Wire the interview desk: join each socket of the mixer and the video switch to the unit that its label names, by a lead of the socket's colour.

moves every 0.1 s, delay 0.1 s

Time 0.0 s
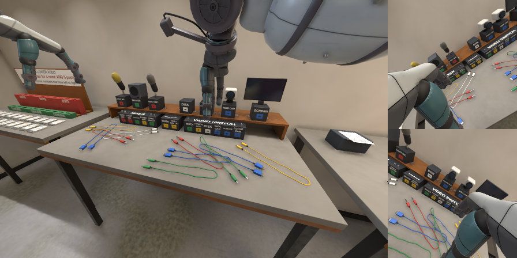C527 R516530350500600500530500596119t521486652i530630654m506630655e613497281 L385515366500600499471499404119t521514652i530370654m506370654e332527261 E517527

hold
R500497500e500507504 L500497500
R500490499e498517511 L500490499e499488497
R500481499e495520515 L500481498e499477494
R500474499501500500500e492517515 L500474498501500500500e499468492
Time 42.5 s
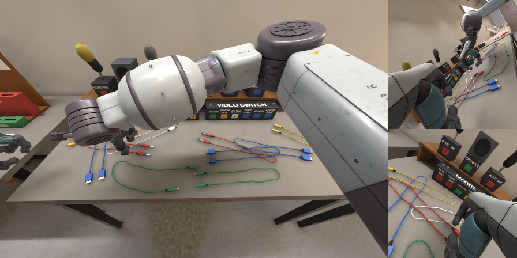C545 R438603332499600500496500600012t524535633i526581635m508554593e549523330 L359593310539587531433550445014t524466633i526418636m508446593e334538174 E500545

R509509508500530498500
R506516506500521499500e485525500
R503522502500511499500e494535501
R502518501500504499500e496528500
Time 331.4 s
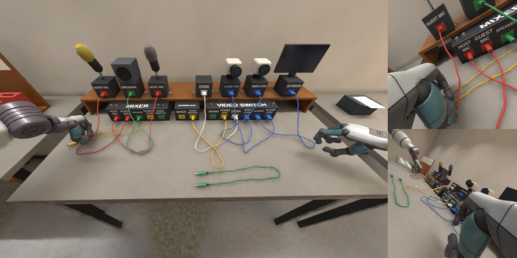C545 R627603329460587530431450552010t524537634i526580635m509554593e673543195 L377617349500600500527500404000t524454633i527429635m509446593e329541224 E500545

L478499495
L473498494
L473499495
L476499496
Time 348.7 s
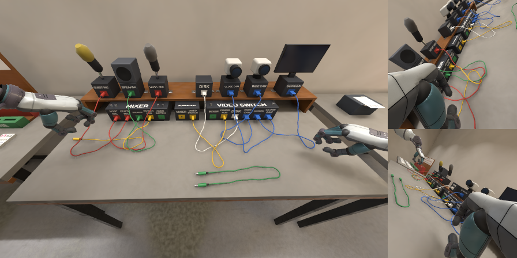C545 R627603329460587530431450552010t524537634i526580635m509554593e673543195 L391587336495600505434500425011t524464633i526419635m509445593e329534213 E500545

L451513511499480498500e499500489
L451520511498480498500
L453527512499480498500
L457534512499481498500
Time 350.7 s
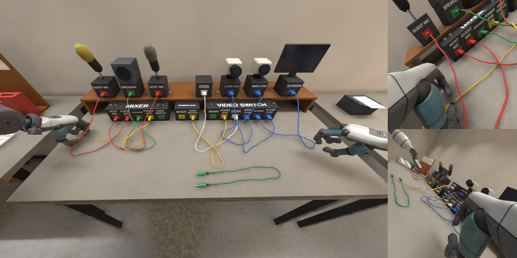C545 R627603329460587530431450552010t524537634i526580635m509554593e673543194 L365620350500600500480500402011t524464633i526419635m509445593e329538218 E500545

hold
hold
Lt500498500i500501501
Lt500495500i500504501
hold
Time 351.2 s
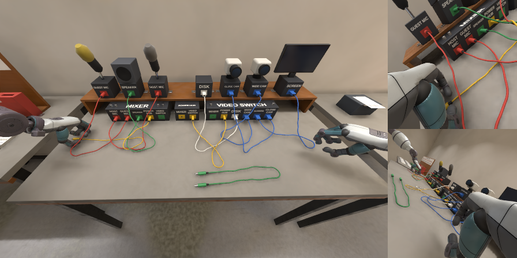C545 R627603329460587530431450552010t524537634i526580635m509554593e673543195 L365621350500600500480500402011t524464633i526420634m509445593e329539219 E500545

Li500504501
Li500504501
Lt500499500i500504501
Lt500498500i500504501
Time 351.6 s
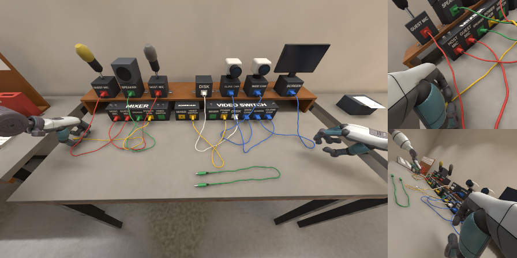C545 R627603329460587530431450552010t524537634i526580635m509554593e673543195 L365621350500600500480500402004t524460633i527424634m509445593e329539219 E500545

Lt500497500i500504501
Lt500496500i500504501
Li500504501
Lt500496500i500504501
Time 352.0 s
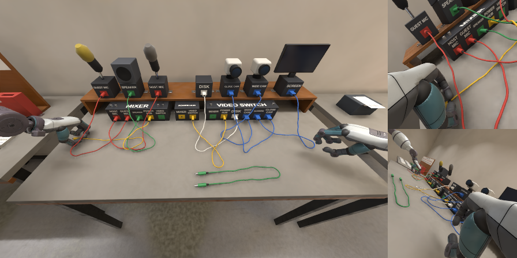C545 R627603329460587530431450552010t524537634i526580635m509554593e673543195 L365621350500600500480500402000t524457633i527430634m509445593e329539219 E500545

Lt500496500i500504501
Lt500500499i500500501
Lt501496498i501503498m500500498
Lt501493497i501507497m500501496
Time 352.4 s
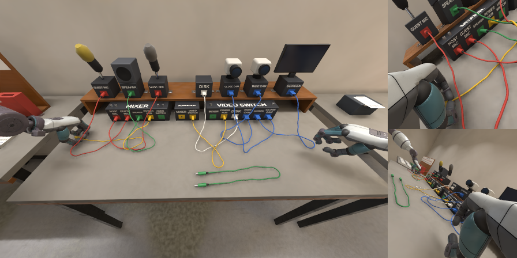C545 R627603329460587530431450552010t524537634i526580635m509554593e673543195 L365621351500600500480500402000t524454633i528433635m509445593e329539219 E500545

Lt501491497i501508497
Lm500500496
Lm500500496
Lm500500496
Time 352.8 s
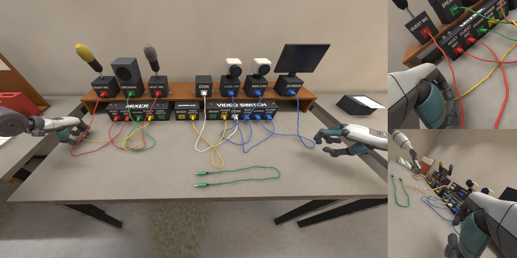C545 R627603329460587530431450552010t524537634i526580635m509554593e673543195 L365621350500600500480500402000t524453633i528434634m509446589e329539219 E500545

Lm500500496
hold
Lm500500496
L498500498
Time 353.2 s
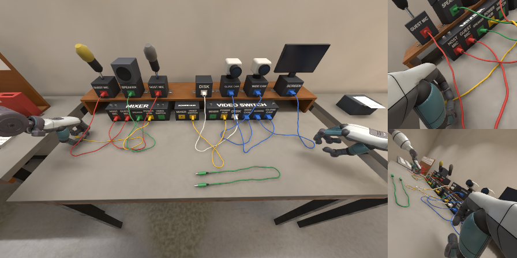C545 R627603329460587530431450552010t524537634i526580635m509554593e673543195 L365621350500600500480500402000t524453633i528434634m509446584e329539219 E500545

L496492495m500500496
L492485487500502501500
L486480476500504501500t501494498i501505498m500499498
L487482463500506501500t501497499i501503499m500498499
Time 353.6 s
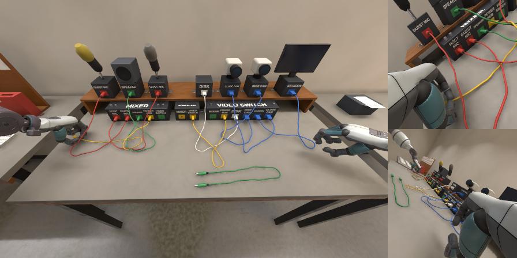C545 R627603329460587530431450552010t524537634i526580635m509554593e673543194 L364618348500600500479500402000t524453633i528434635m509446580e329537216 E500545

L496486454500509500500t501496498i501504498e501481456
L509490448500512500500e503482454
L518494446500513500500t501495498
L527496448499515500500t501494497i501506497
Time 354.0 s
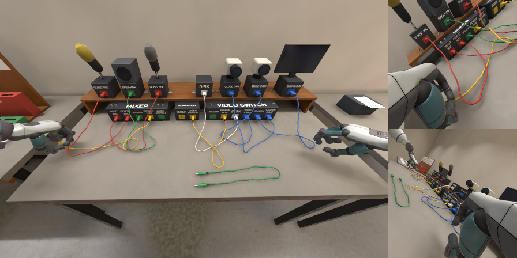C545 R627603329460587530431450552010t524537634i526580635m509554593e673543195 L362613331499600501468500405000t524454633i528433635m509444579e329530200 E500545

L536497453499517500500t501493497
L545496463499519500500i501507496
L552496472499521500500t501492496i501508496
L556497480499522499500t501491496e498507506
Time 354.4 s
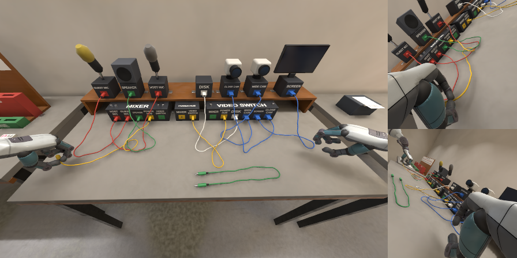C545 R627604329460587530431450552010t524537634i526580635m509554593e673543195 L375611313498600502448500415000t524453633i528434635m509444579e331524187 E500545

L558497484499521499500t501492496i501507496e497511514
L559497487499521499500t501495498i501505498m500501501
L561496490499521500500t501496498i501503498m500501503
L561496496500521500500m500501505
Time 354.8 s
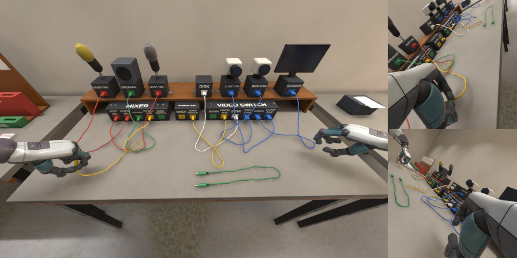C545 R627603329460587530431450552010t524537634i526580635m509554593e673543194 L398609306498600502426500433000t524453633i528434635m509444579e331526191 E500545

L560497500499520500500
L559497503499519499500i500504498m500500504
L560496505500518499500
L559497507500517499500
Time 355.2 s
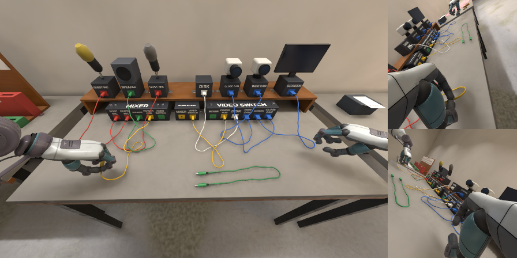C545 R627603329460587530431450552010t524537634i526580635m509554593e673543194 L422607305499600502410499456000t524453633i528433636m509445584e329534209 E500545

L559497510500516499500e509528568
L558497514500514500500e513524571
L556498520500511500500m500500498
L553499526500507499500
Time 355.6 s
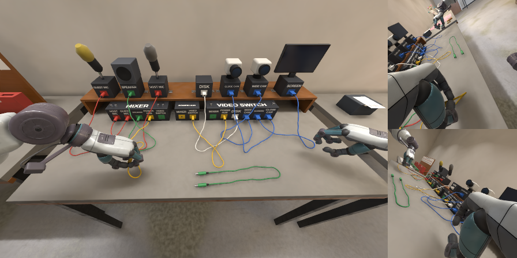C545 R627603329460587530431450552010t524537634i526580635m509554593e673543195 L445606309499600502403500477000t524453633i528433636m509445585e332544236 E500545

L550499531501504499500m500500497
L547499535
L546500537e533514559
L541501540m500500501e532511552
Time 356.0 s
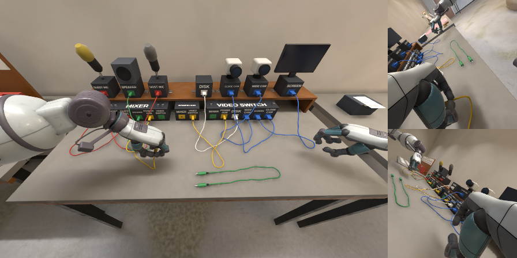C545 R627603329460587530431450552010t524537634i526580635m509554593e673543194 L466606321500600502401500485000t524453633i528433636m509445582e342553263 E500545

L535502543e532509546
L525504547m500500502e528507537
L516506549501499499500m500500502
L507507549
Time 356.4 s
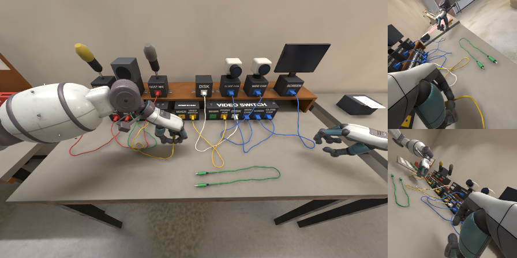C545 R627603329460587530431450552010t524537634i526580635m509554593e673543194 L480607338499600502401500485000t524453633i527433636m509445583e355557283 E500545

L503508548501498500500m500500502
L501508544
L501508538
L500507532502499500500e513502512
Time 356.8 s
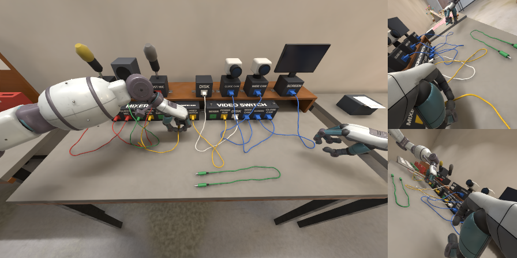C545 R627603329460587530431450552010t524537634i526580635m509554593e673543194 L483610357500600502401500483000t524453633i527433636m509445586e364560292 E500545

L501506527e510499510
L501504519501499500500
L500502509
hold
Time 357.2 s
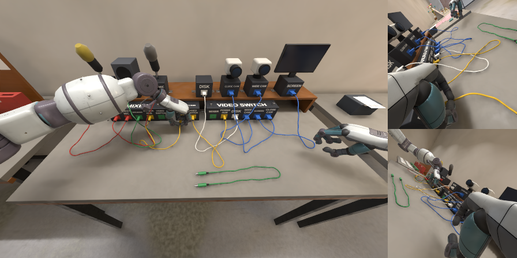C545 R627603329460587530431450552010t524537634i526580635m509554593e673543194 L483612368500600503402500482000t524453633i527433636m509445586e369561296 E500545

hold
hold
hold
hold
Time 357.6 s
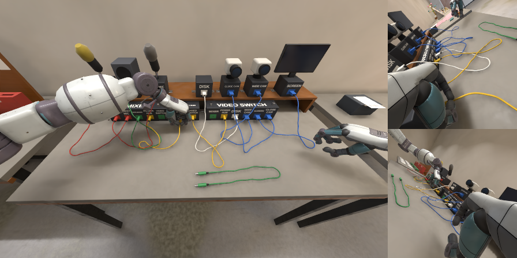C545 R627603329460587530431450552010t524537634i526580635m509554593e673543194 L483612369500600503402500482000t524453633i527433636m509445586e369561297 E500545

L502503505
L504504510
L504505513
L503503512
L501502510
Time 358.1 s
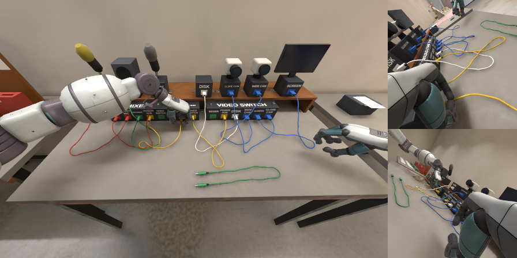C545 R627603329460587530431450552010t524537634i526580635m509554593e673543194 L484614372500600503402500482000t524453633i527433636m509445586e371561298 E500545

L501501508
L500501505
L500501503
hold
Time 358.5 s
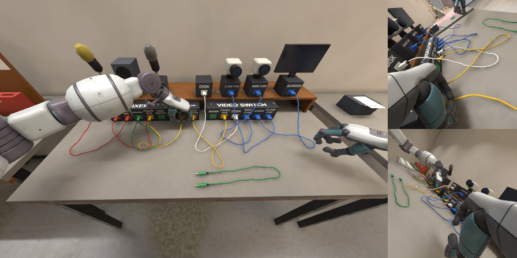C545 R627603329460587530431450552010t524537634i526580635m509554593e673543194 L485614375500600503402500482000t524453633i528433636m509445586e373562300 E500545

hold
L500500503502499500500
L500500504504499501500m500501501
L499499509504499501500
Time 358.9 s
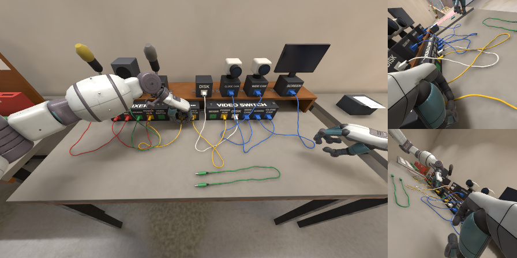C545 R627603329460587530431450552010t524537634i526580635m509554593e673543195 L485615375499600504402500482000t524453633i528434636m509445586e373562300 E500545

L498497513m500500502
L498496512
L497496510
L496498509
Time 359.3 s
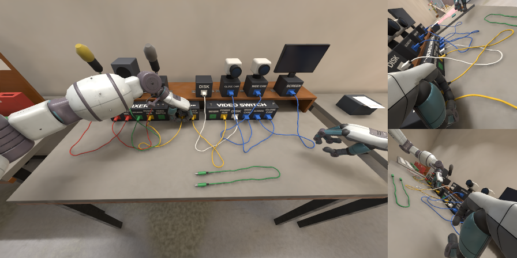C545 R627603329460587530431450552010t524537634i526580635m509554593e673543195 L484614378498600507402500481000t525453633i527433636m509446587e373562301 E500545

L495500510
L496502510
L498503510
L500501509
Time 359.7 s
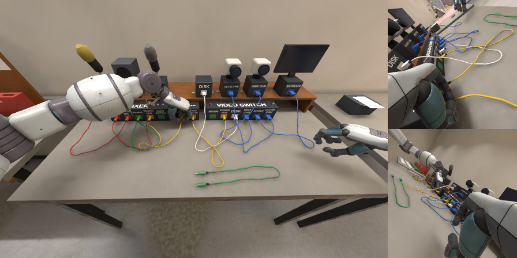C545 R627603329460587530431450552010t524537634i526580635m509554593e673543195 L484614378499600508402500482000t525453633i527433636m509445588e373563301 E500545

L501498509
L499498509
L497498509
hold
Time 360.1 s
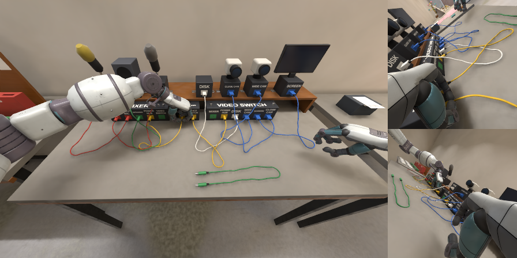C545 R627603329460587530431450552010t524537634i526580635m509554593e673543195 L485615378499600508402500482000t525454633i528434636m509446587e374563301 E500545

hold
hold
R485498500499492498500t500499500i499501500 L497500504e498494500
R470494499498484497500 L497502499e496496498
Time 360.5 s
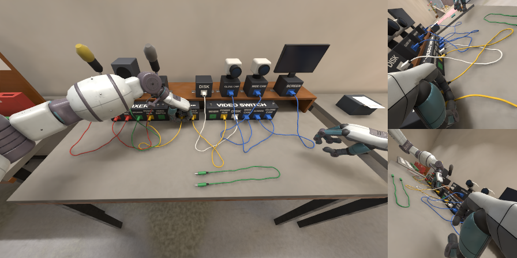C545 R627603329460587530431450552010t524537634i526580635m509554593e673543195 L484615378499600508402500482000t525454633i528434636m509446588e373563301 E500545

R455489498497476495500t500499500i500501500 L497502498t499499499i500500498m500500502
R449487497497473494500 L498500498t499505500i499494499m499500503
R445486495498471493500 L499489495t500509501i499489499m499501504
R445486494498470493500 L500479488t500509501i499489500m500500503
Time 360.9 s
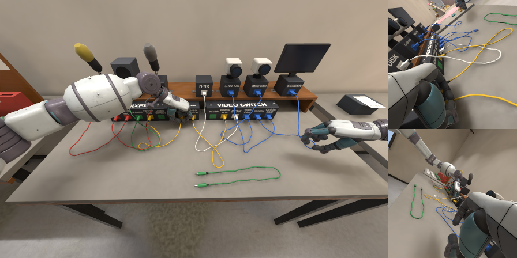C545 R610599327459590514414457528011t524536633i526581635m509554593e674540206 L484614377498600508402500481000t524455633i527430635m509446590e372561299 E500545

R445486494498470493500 L500472478i499493500m500500502
R445487494499470493500 L499473468t500502500
R444490494500470493500e490485564 L497476458e479487483
R442493493500469493500e485483567 L493480452499499499500e474488477
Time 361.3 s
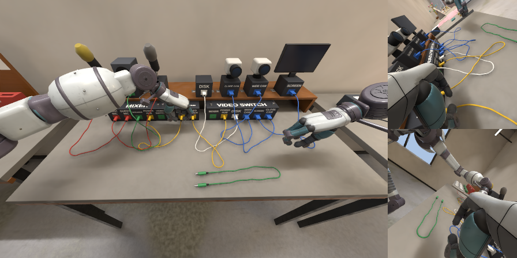C545 R588594323467594498406466491011t524536634i526581635m509554593e673537228 L483604367498600508402500481009t524462633i526421635m508446593e368558297 E500545

R443495493501469493500e481483569 L481481455499498497500e468490468
R443499493502469494500e476486569 L467482463499496495500e461492457
R443501493503470494500e471486569 L454483474500495494500e459492449
R442503492504470494500e465486569 L448485481500495493500e459490444
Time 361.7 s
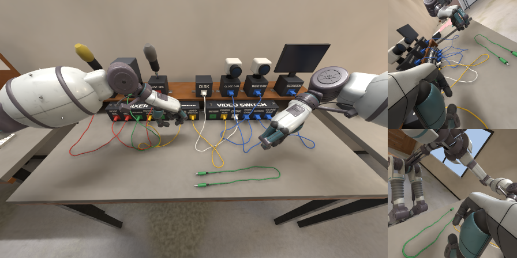C545 R566593320479597488416476451011t524536634i526581635m509554593e666530254 L475596350502600508403504477008t524462633i526421635m508446593e356554284 E500545

R443506492504470495500e460486568 L445487485500494492500
R444510492505470495500e454489566 L445487486500494492500
R445512492505470496500e451492563 L445488487501494493500
R445513492506470497500 L446490487501494493500
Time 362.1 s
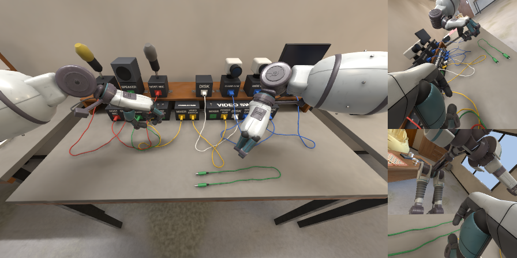C545 R544595317492599488442486420011t524536634i526581635m509554593e650525282 L454590344512599510406514469008t524462633i526421635m508446593e341549261 E500545

R446514492506471497500e443494556 L445493486501493493500
R447514492507471498500 L445496486501493493500
R449515492507472499500e438497546 L444500486502494493500
R454518493506475499500e441500539 L444504487502494493500
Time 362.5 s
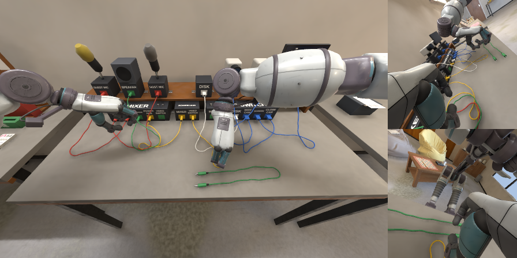C545 R523601315499600495479495402011t524536634i526581635m509554593e627523305 L432588339520597514411524461008t524462633i526421635m508446593e332543236 E500545

R469521496504484500500e460505525 L445507487502494493500
R485523498502492500500e479510513 L446510487502493493500
R497516499 L448513486502494493500
L448515487502494494500
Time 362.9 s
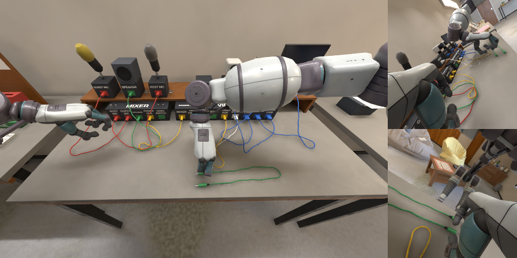C545 R512610313501600500500500400011t524536634i526581635m509554593e610525316 L410591334529594519418534454008t524462633i526421635m508446593e329535214 E500545

L448518487502494494500
L447520487503493494500
L447520487503493494500e503495474
L450519488503494494500e502501478
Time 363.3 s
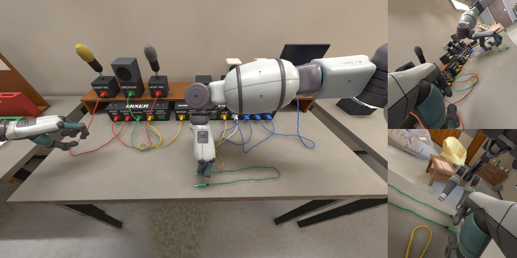C545 R512611313500600500499500400011t524536634i526581635m509554593e610526316 L389598328535590526426543449008t524462633i526421635m508446593e329529200 E500545

L460515490502496495500e501507483
L470511493502497497500e501511486
L481509495501498498500e501513490
hold
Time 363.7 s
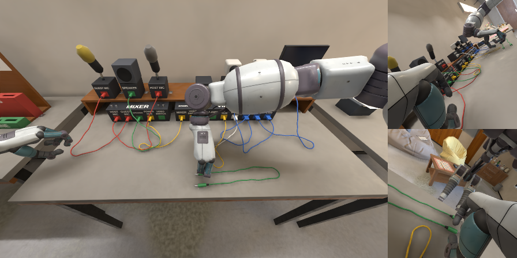C545 R512611313500600500499500400011t524536634i526581635m509554593e610526317 L374604325539587531432550446008t524462633i526421635m508446593e330531193 E500545

L498499500
hold
hold
hold
hold
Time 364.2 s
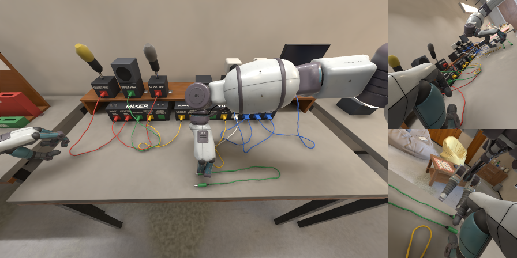C545 R512610313500600500499500400011t524536634i526581635m509554593e610526316 L373604324539586531433550446008t524462633i526421635m508446593e330533191 E500545

hold
L499500500
hold
hold
hold
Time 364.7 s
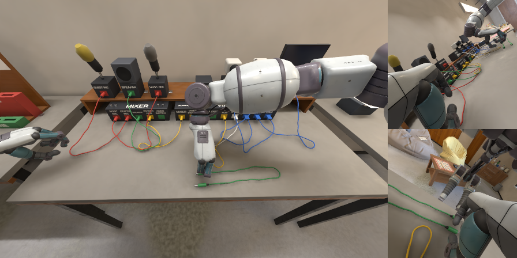C545 R512610313500600500499500400011t524536634i526581635m509554593e610526316 L373604324539586531433550446008t524462633i526421635m508446593e330533191 E500545

R504506494
R507512488
R508516486
R505515490e505506498
R503515494e501504500
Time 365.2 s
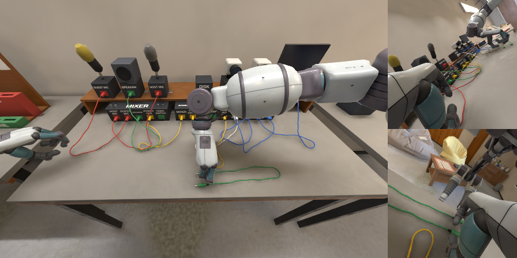C545 R514614310500600500499500400011t524536634i526581635m509554593e612528315 L373604324539586531433550446008t524462633i526421635m508446593e330533191 E500545

R501514498
R500509500
hold
hold
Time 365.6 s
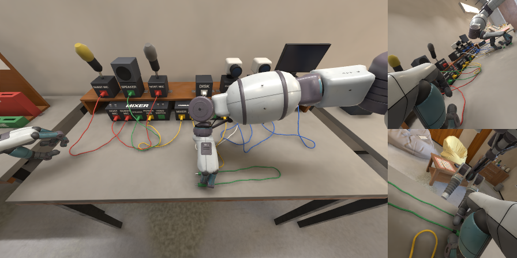C545 R515619308500600500499500400011t524536634i526580635m509554593e612530315 L373603324539586531433550446008t524462633i526421635m508446593e330533191 E500545

Rt500502500i500499501
Rt500505500i500496501
hold
Ri500495500
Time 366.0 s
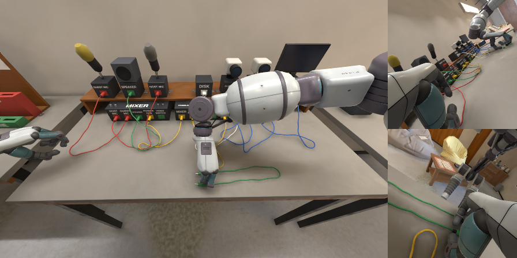C545 R515619308500600499499499400009t524538634i526579635m509554593e612530316 L373603324539586531433550446008t524462633i526421635m508446593e330533191 E500545

Rt500502500i500495500
R500501500t500502500i500495500
Rt500503500i500495500
Rt500504499i500495500
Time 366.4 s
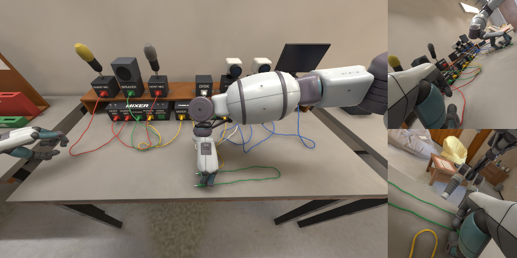C545 R514619308500600500499500400002t524541634i527573635m509554593e612530316 L373603324539586531433550446008t524462633i526421635m508446593e330533191 E500545

Rt500504499i500495500
Rt500504500i500496501
Rt500504500i500497500
Rt500501499i500498499
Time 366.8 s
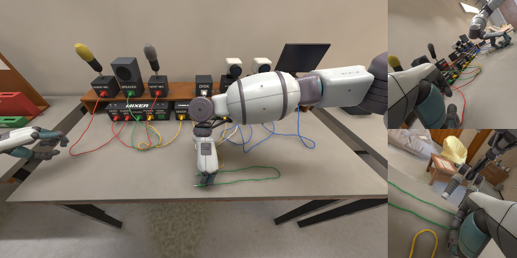C545 R515619308500600500499500400000t524545633i527567635m509554593e612530316 L373603324539586531433550446008t524462633i526421635m508446593e330533191 E500545

Rt501503498i501496498m500500497
Rm500500496
Rt501504499
Rm500500497
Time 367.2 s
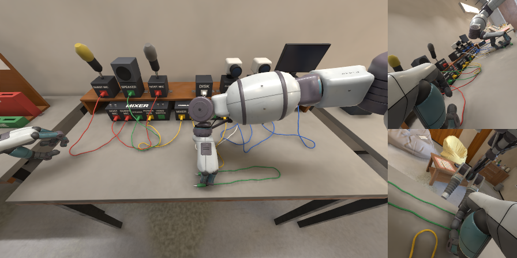C545 R515619308500600500499500400000t524546633i528566635m509554590e612530315 L373603324539586531433550446008t524462633i526421635m508446593e330533191 E500545

Rm500500497
Rm500500496
R500496500m500500496
R500488500m500500496
